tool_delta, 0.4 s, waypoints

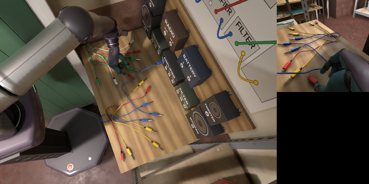R -32 837 388, 58 77 -27, -42 0 -91, 13, tips 15 27 125, 16 67 125, 6 44 74, -10 40 66, -21 39 59. Base. Camera 892, 4 95 30, 100 -4 0

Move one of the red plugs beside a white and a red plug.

R500508541502500498501t501499500i500501500m500500501r500500500l500500500
